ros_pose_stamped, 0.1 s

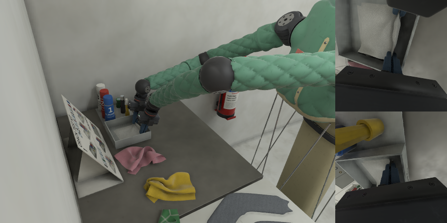R 869 -305 37, 27 23 -94, -91 -25 -32, 3. L 837 -207 37, 35 -3 -94, -91 -24 -33, 3. Base. Camera 915 818 838, -17 -82 -55, -98 18 3
right_pose: {position: {x: 0.8694, y: -0.3054, z: 0.0370}, orientation: {x: -0.789, y: 0.588, z: -0.039, w: 0.176}}
right_gripper: {position: 0.0030}
left_pose: {position: {x: 0.8365, y: -0.2067, z: 0.0368}, orientation: {x: -0.774, y: 0.608, z: -0.149, w: 0.096}}
left_gripper: {position: 0.0028}
base: {forward: 0.0000, left: 0.0000, turn_left: 0.000}

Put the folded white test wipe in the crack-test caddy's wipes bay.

right_pose: {position: {x: 0.8699, y: -0.3050, z: 0.0370}, orientation: {x: -0.789, y: 0.588, z: -0.038, w: 0.176}}
right_gripper: {position: 0.0130}
left_pose: {position: {x: 0.8373, y: -0.2065, z: 0.0370}, orientation: {x: -0.774, y: 0.608, z: -0.149, w: 0.096}}
left_gripper: {position: 0.0128}
